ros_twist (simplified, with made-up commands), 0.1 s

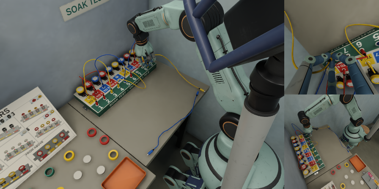R 501 -135 107, -9 -16 -98, 89 44 -15, 4, tips 0 -11 146, 7 4 146, -10 6 146. Base. Camera -1 489 781, 43 -49 -76, -77 -64 -3

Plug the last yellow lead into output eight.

twist: {linear: {x: 0.133, y: -0.052, z: -0.040}, angular: {x: -0.31, y: -0.06, z: -0.12}}
gripper: {position: 0.014}
thumb: {thumb_x: 0.000, thumb_y: 0.000, thumb_z: 0.000}
index: {index_x: 0.000, index_y: 0.000, index_z: 0.000}
middle: {middle_x: 0.000, middle_y: 0.000, middle_z: 0.000}
cmd_vel: {linear: {x: 0.000, y: 0.000}, angular: {z: 0.00}}
